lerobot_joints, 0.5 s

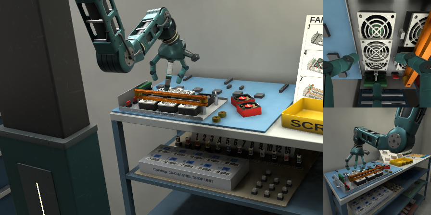R joints -5 12 98 -8 -76 -142, 499 64 963, -1 28 -96, -88 45 14, 77, tips 0 -47 153, 40 23 152, -40 23 152. Torso joints 834. Base. Camera -786 -812 1444, 76 54 -35, 54 -83 -11
{"j1.pos": -5.1, "j2.pos": 11.6, "j3.pos": 97.8, "j4.pos": -7.7, "j5.pos": -76.2, "j6.pos": -142.1, "grip.pos": 52, "thumb_x.pos": 0.0, "thumb_y.pos": -46.7, "thumb_z.pos": 152.6, "index_x.pos": 40.5, "index_y.pos": 23.4, "index_z.pos": 152.5, "middle_x.pos": -40.5, "middle_y.pos": 23.4, "middle_z.pos": 152.2, "t1.pos": 833.6, "forward.pos": 0.0, "left.pos": 0.0, "turn_left.pos": 0.0}

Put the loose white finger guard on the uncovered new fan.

{"j1.pos": -5.1, "j2.pos": 11.6, "j3.pos": 95.9, "j4.pos": -8.0, "j5.pos": -74.4, "j6.pos": -141.5, "grip.pos": 52, "thumb_x.pos": 0.0, "thumb_y.pos": -47.0, "thumb_z.pos": 152.3, "index_x.pos": 40.7, "index_y.pos": 23.1, "index_z.pos": 152.4, "middle_x.pos": -40.2, "middle_y.pos": 23.4, "middle_z.pos": 152.0, "t1.pos": 833.6, "forward.pos": 0.0, "left.pos": 0.0, "turn_left.pos": 0.0}
